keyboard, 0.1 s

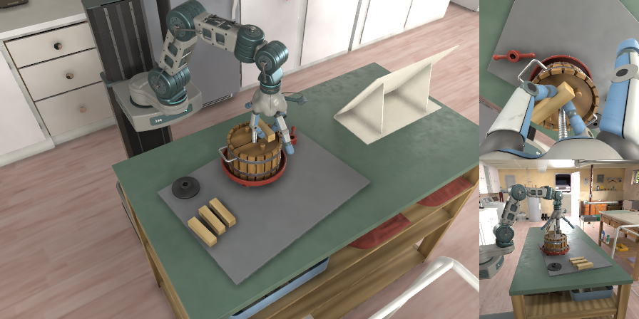R 81 792 905, 0 100 0, -87 0 -49, 21, tips 0 -19 158, 122 0 140, 0 21 160, -126 0 137. Base. Camera 1832, -1 71 70, 100 1 0

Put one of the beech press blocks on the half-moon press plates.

> f5 x15
